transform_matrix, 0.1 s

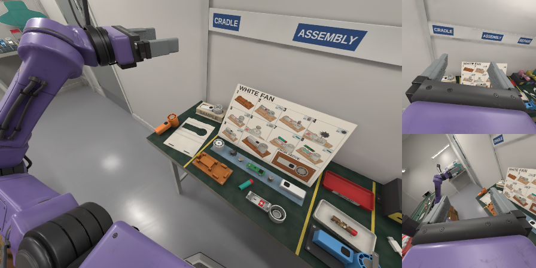R 291 -191 1429, 47 88 -7, 81 -47 -36, 94. L 462 307 1442, 92 -39 -7, -39 -92 -4, 94. Base. Camera 123 34 1544, 63 30 -72, 44 -90 0
right matrix: 0.346 0.809 0.474 0.291 -0.113 -0.466 0.878 -0.191 0.931 -0.358 -0.070 1.429; gripper: 0.094
left matrix: 0.050 -0.389 0.920 0.462 -0.063 -0.920 -0.386 0.307 0.997 -0.039 -0.070 1.442; gripper: 0.094
base: 0.000 0.000 0.000

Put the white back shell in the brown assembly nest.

right matrix: 0.346 0.809 0.474 0.291 -0.113 -0.466 0.878 -0.190 0.931 -0.357 -0.070 1.429
left matrix: 0.049 -0.389 0.920 0.461 -0.062 -0.920 -0.386 0.309 0.997 -0.038 -0.069 1.442
base: 0.006 0.000 -0.039
